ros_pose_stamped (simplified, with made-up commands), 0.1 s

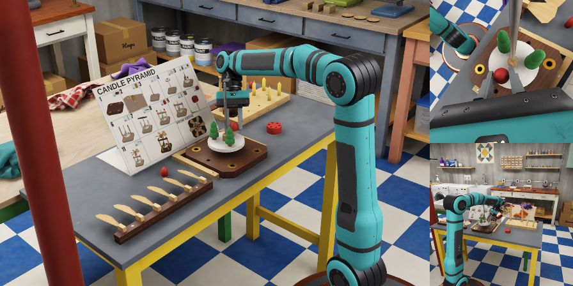R 582 -44 98, -43 43 -80, 71 71 0, 30. Base. Camera -463 1129 904, 61 -63 -48, -73 -68 -3
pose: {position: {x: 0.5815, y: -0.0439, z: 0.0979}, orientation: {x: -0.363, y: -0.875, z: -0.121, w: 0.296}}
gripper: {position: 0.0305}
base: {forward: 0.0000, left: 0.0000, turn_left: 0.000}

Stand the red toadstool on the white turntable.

pose: {position: {x: 0.5811, y: -0.0443, z: 0.0979}, orientation: {x: -0.363, y: -0.875, z: -0.121, w: 0.296}}
gripper: {position: 0.0001}
base: {forward: -0.0002, left: -0.0001, turn_left: 0.000}
